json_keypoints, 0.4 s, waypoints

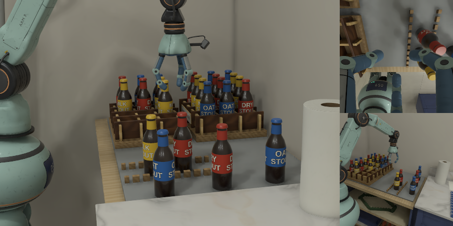R 488 -149 240, 0 0 -100, -51 -86 0, 50, tips 0 -33 146, 28 16 146, -29 17 146. Base. Camera 225 -1505 511, 17 95 -25, 98 -18 -3
{"arm": {"points": [488.6, -149.6, 360.1, 506.3, -119.1, 240.2, 470.6, -179.1, 240.0], "thumb": [0.0, -32.8, 146.0], "index": [28.2, 16.4, 146.3], "middle": [-28.5, 17.0, 146.1]}, "base": [0.0, 0.0, 0.000]}

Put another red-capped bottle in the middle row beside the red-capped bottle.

{"arm": {"points": [482.7, -249.0, 330.5, 500.4, -218.7, 210.5, 464.8, -278.5, 210.4], "thumb": [0.0, -33.2, 145.8], "index": [28.9, 17.1, 146.2], "middle": [-28.5, 17.1, 146.1]}, "base": [0.0, -0.2, 0.000]}
